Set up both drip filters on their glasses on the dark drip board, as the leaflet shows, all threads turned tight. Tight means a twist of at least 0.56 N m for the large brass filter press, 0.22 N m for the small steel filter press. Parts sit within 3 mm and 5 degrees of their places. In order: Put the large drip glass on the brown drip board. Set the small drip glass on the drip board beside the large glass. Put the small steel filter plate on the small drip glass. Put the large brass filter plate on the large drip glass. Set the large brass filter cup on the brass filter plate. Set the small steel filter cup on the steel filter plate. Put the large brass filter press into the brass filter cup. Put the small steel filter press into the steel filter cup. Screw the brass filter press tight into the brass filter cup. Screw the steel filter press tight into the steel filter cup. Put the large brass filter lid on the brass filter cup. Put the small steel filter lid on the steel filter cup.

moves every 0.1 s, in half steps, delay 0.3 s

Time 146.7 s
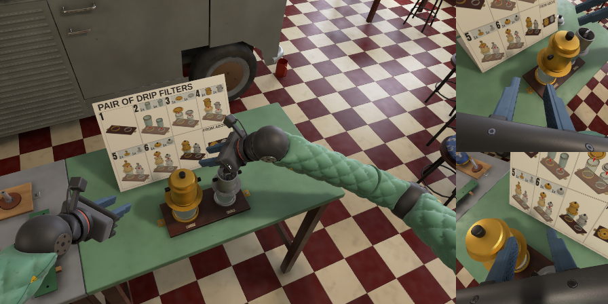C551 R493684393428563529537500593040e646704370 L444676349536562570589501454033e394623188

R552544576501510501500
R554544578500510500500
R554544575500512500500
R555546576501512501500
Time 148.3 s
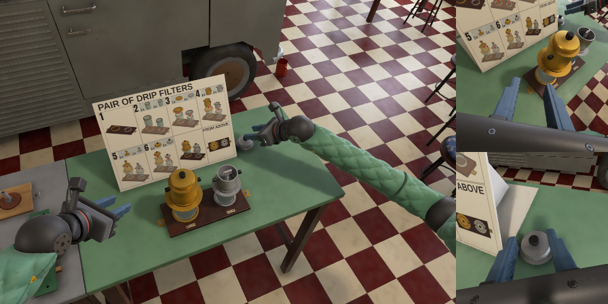C551 R529718447437562547560500580040e672710362 L444676348536562570589501454033e394623188

R488530508
R485538511
R486534509
R492522506
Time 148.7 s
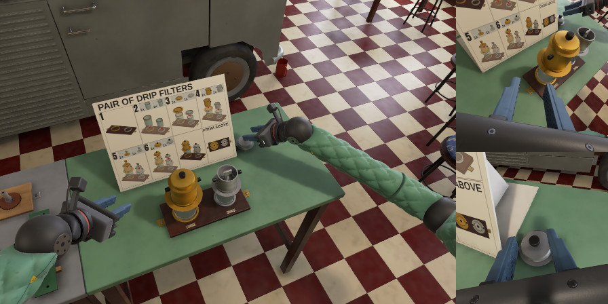C551 R528720448437562547560500580040e671711362 L444676348536562570589501454033e394623188

R497508500
R501500499
hold
R501496499500500500469
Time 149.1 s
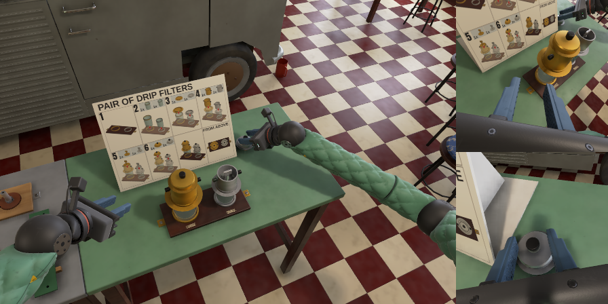C551 R525727450437562547560500580040e668713361 L444676349536562570589500454033e394623188

hold
hold
hold
hold
hold
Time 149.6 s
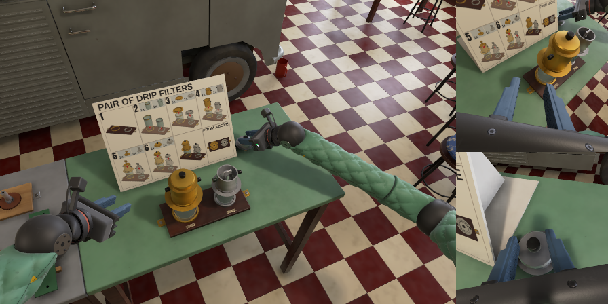C551 R524727450437562547560500580026e667713361 L444676348536562570589501454033e394623188

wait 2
R503482500
R503466497
R502442483
R499424462500498500500
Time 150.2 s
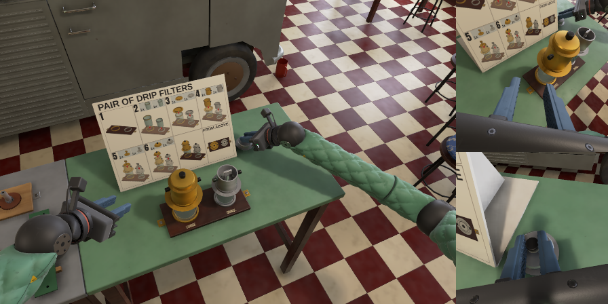C551 R524727450437562547560500580016e667713361 L444676348536562570589501454033e394623188

R495422439499496499500
R493430421497494497500
R492436413497492497500
R494440411499492499500e502484510
